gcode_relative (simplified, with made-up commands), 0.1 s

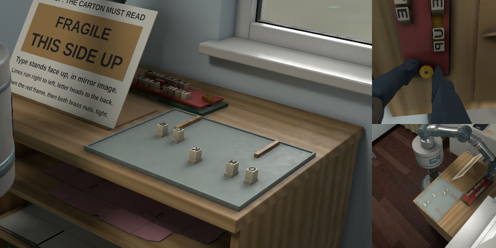R 630 377 41, 0 0 -100, -99 11 0, 36. Base. Camera -241 -1151 576, 56 74 -37, 81 -58 6

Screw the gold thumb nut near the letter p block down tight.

G91 G1 X1.5 Y-2.3 Z-0.4 A-0.2 B0.0 C9.6 S35.0
